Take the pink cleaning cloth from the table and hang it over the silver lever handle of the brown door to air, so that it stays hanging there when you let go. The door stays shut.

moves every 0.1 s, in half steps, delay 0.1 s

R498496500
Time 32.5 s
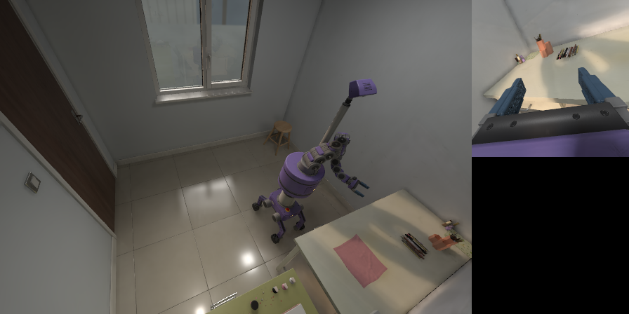C545 R812800472573507432432519429094e760754555

R495498491
R492500476502504502496
R486502449505506505500
R480504422509510508496e521486443
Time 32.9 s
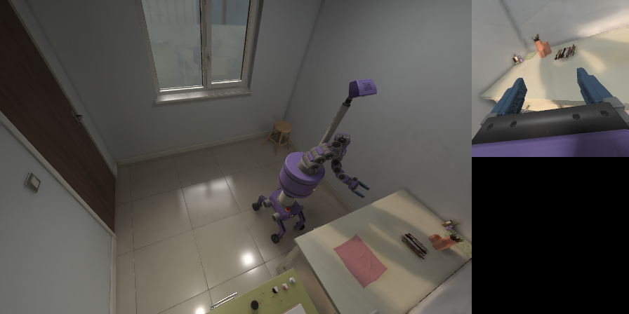C545 R811801466571510431430519431090e761754551

R477504403509512508500e535478421
R474504397511514510497e537474409
R473506392513514510500e532468400
R473506392513514510497e527466395
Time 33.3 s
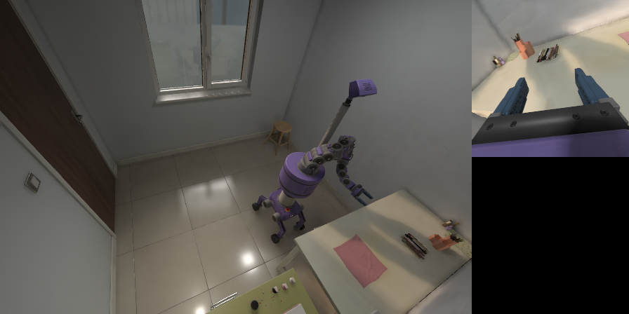C545 R807803443563520425422519440083e769748532

R466508395513514510500e521468394
R457506402513514510500e512468401
R444504410512514512500e507462404
R426506419514516514496e500466413
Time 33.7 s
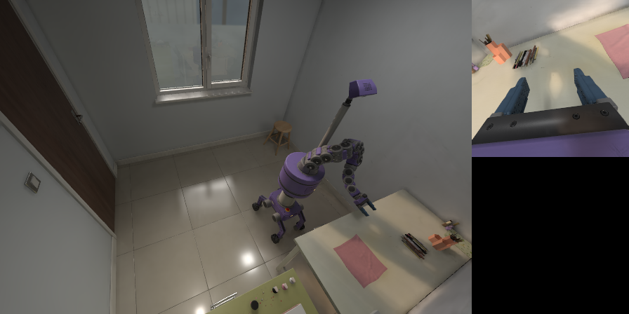C545 R799805421553532421415517450080e773741510

R415508427516518515500e492470422
R410508431514520512500
R410506433514520512500
R408508432516518515496
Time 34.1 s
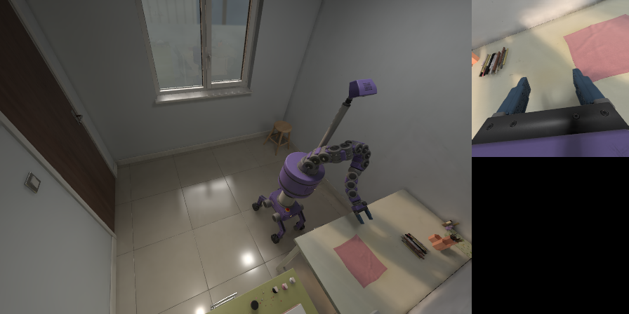C545 R783807406539544419408513462076e771736497

R406506432516518515500
R408506432516518513500
R411506435514520512500
R415506440514518512500
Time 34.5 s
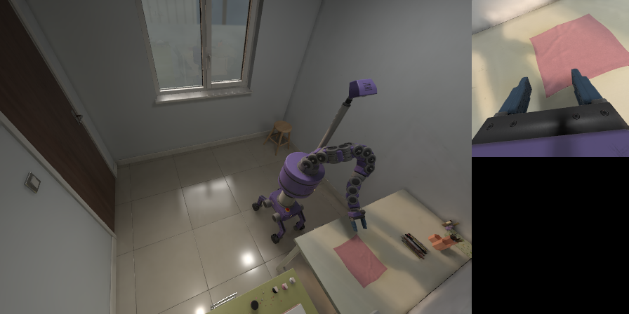C545 R761809388520558421402505479072e764727472

R430504454513514510500
R454500468507508507497
R476498484503504505497
hold
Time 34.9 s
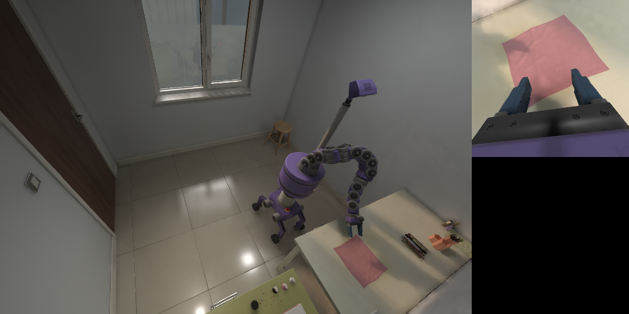C545 R751811380511564424401500486069e759723461

R496496501
R498496502
Re501508506
hold
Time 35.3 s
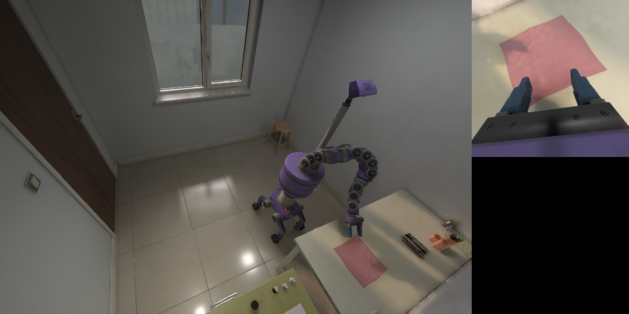C545 R751811380511564424401500486069e759723461

hold
hold
hold
hold
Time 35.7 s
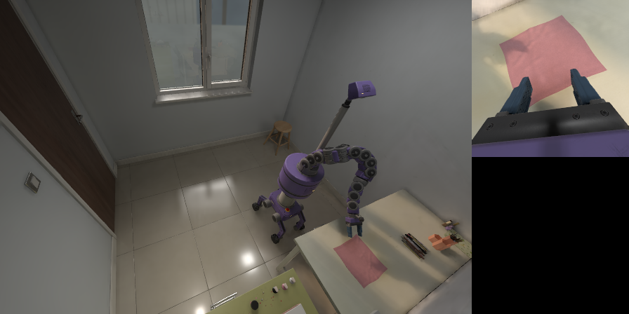C545 R751811380511564424401500486069e759724462

hold
hold
R496496501
R496494501
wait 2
R498500500
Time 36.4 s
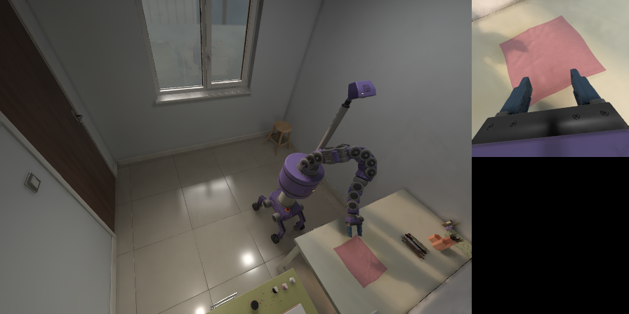C545 R750810380511564424401500486069e759723462

R497508493
R494520485500502500500
R493540470500504498500e491534458
R490556460
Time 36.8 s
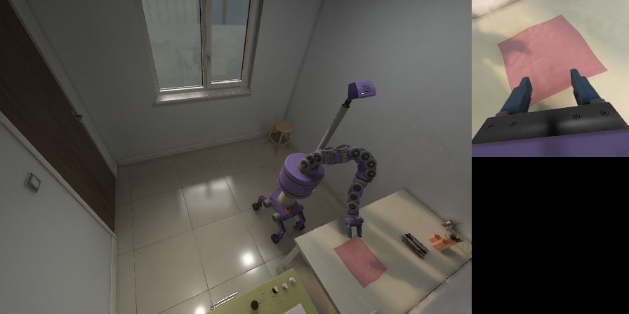C545 R750813378510564424401499487069e759726460

R490560460500502500500e477542429
R491556468500502500500
R495544481e483528455
R495532493
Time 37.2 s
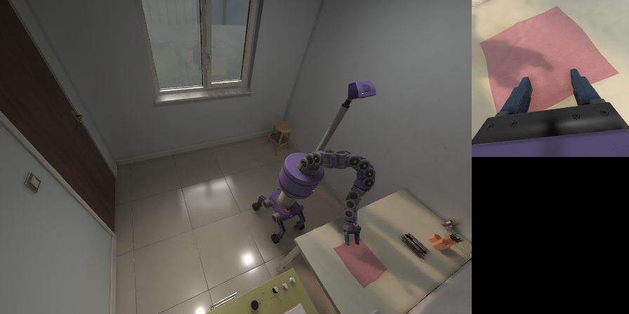C545 R749826370508563423401499489069e755735448

R498518498
R500512502
hold
hold
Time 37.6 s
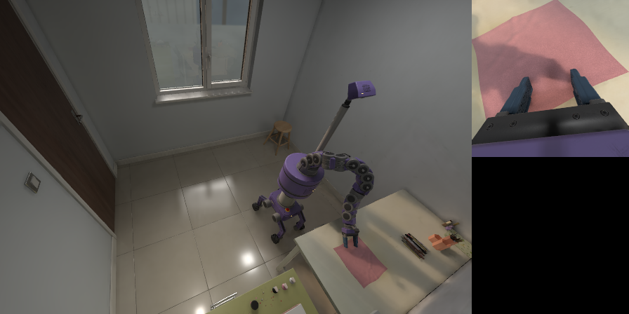C545 R749830369509563423401500489069e754738444

R498508502
hold
R498508502504500501490
hold
R498508502502500502490
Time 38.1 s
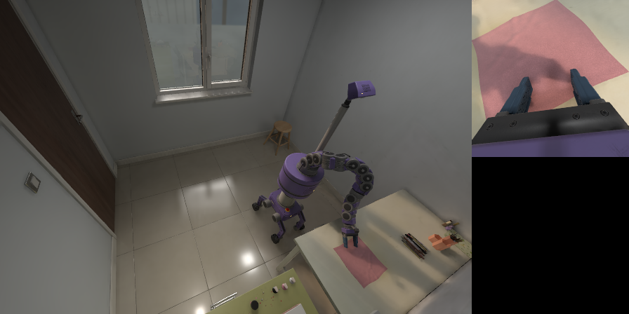C545 R749830369509563423401501489062e753738444

R498508502502500502490
R497508504502500500490
R495508503502500500490
R495508503502500502490
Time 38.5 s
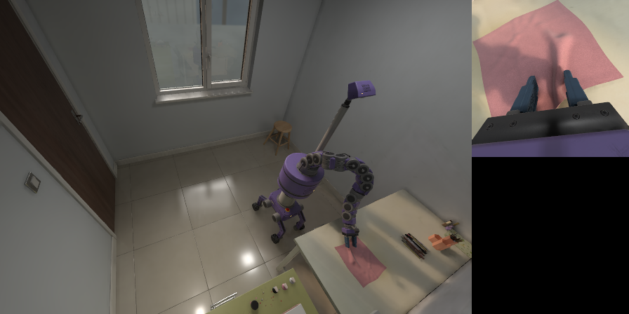C545 R749830369509562422401501489047e754739444

R498508502502500502490
R496508501502500500490
R496508501502500500490
R496508501502500500490
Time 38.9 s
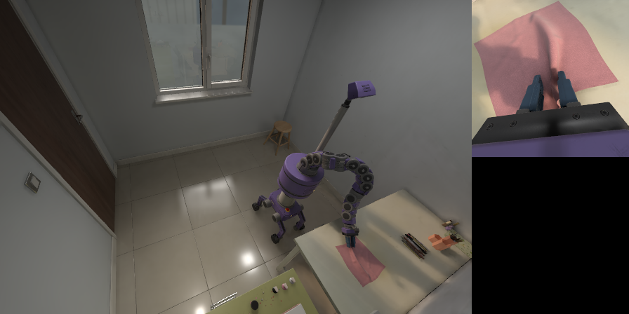C545 R749830369509562422401501489024e754739444

R498508502502500500490
R496508501502500502491
R496508501502500502494
R496508501502500500495
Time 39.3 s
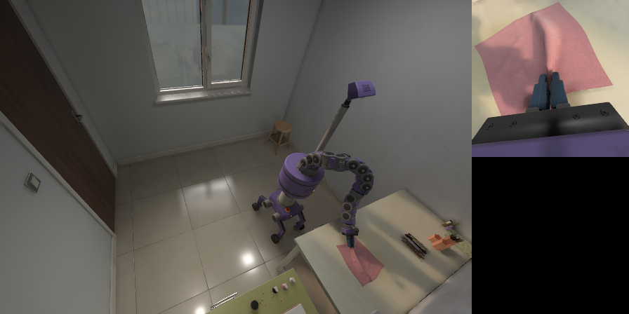C545 R749830369509561422401500489010e754739444

hold
hold
hold
hold
R498508502502502500490
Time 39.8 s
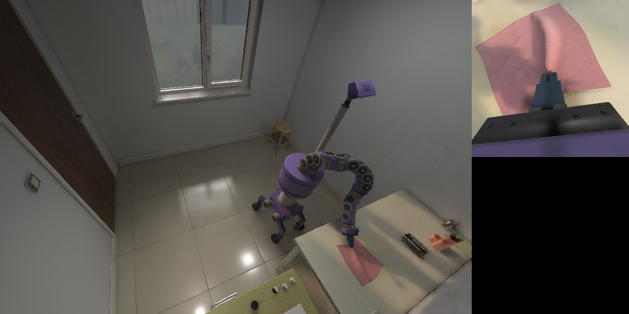C545 R749830369509561421401500489004e754739444

hold
hold
R498506502
R498498502
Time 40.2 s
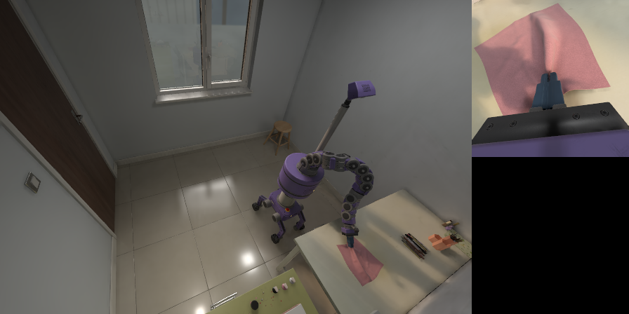C545 R749830369508561421401500490003e754739444

R498486502
R496464501
R491444503
R480426501
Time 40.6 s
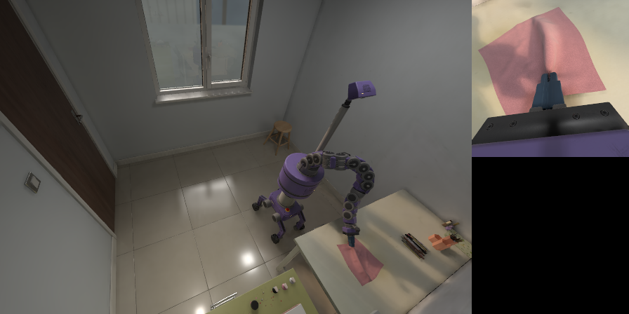C545 R749825369509562422401500489003e754736446

R467418501
R454410499502502500500
R443406501
R441404501500504500500
